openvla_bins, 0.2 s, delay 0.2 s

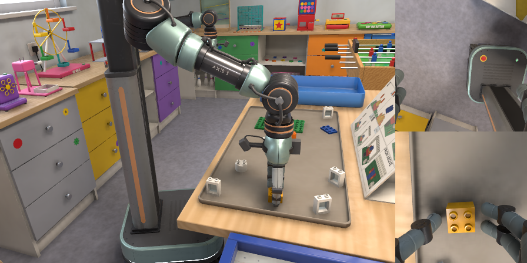R 180 137 721, 7 91 42, 20 -42 88, 45, tips 0 -32 146, 12 31 147, -12 31 147. L 70 -294 1495, 7 91 41, 4 41 -91, 126, tips 0 75 145, 12 -74 147, -12 -74 147. Base. Camera 1222, -6 -91 -42

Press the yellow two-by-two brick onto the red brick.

128 128 128 128 128 128 72 128 132 128 128 123 128 128 124 128 128 128 128 128 128 128 255 128 128 128 128 128 128 128 128 128 128 128 128
